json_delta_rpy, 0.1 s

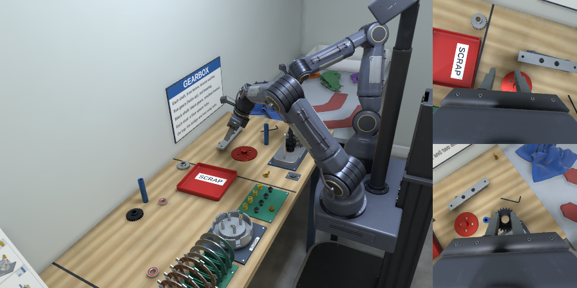R 430 -170 194, 49 -28 -83, -49 -87 0, 25. L 564 62 124, 46 8 -89, 17 -99 0, 41. Base. Camera -97 1165 860, 47 -71 -52, -86 -51 -9

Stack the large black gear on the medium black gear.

{"right": {"position": {"x": -16.3, "y": 18.0, "z": 0.1}, "grip": 0.01}, "left": {"position": {"x": 16.6, "y": 13.4, "z": -5.1}, "rotation": {"roll": -0.2, "pitch": -0.2, "yaw": 2.2}}}
